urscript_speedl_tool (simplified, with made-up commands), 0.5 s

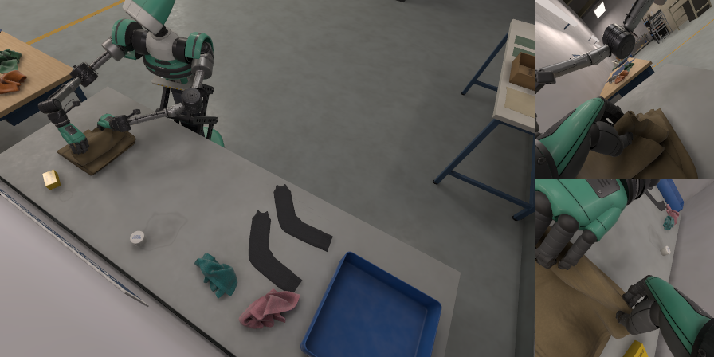R -845 1040 868, -26 96 -4, 84 21 -50, 6, tips 17 39 123, 21 59 125, 4 59 124, -13 56 122, -27 56 110. L -753 1050 1015, -33 92 20, 78 39 -49, 7, tips 16 -39 123, 21 -61 125, 4 -61 125, -12 -58 122, -28 -59 109. Base. Camera 1161, 4 82 57, 100 -5 0

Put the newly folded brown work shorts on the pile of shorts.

right: speedl(in_tool([0.010, 0.065, 0.052, 0.11, 0.01, -0.02]), a=5)
right: rq_move(255)
right: set_thumb([0.001, 0.002, 0.000])
right: set_index([0.000, 0.000, 0.000])
right: set_middle([0.000, 0.000, 0.000])
right: set_ring([0.000, 0.000, 0.000])
right: set_little([0.000, 0.000, 0.000])
left: speedl(in_tool([0.002, 0.073, 0.039, 0.08, 0.00, 0.00]), a=5)
left: rq_move(255)
left: set_thumb([0.002, -0.002, 0.001])
left: set_index([0.000, 0.004, 0.000])
left: set_middle([0.000, 0.000, 0.000])
left: set_ring([0.000, 0.002, 0.000])
left: set_little([0.000, 0.000, 0.000])
set_base([0.000, 0.000, 0.000])
